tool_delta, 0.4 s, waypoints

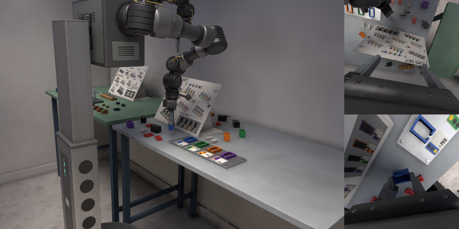R 6 422 1433, 0 100 0, -7 0 -100, 43. L 69 79 1652, 0 100 0, -59 0 81, 110. Base. Camera 503, 1 26 97, 100 -2 0

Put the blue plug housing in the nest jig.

R528523495500500413490 L500500500
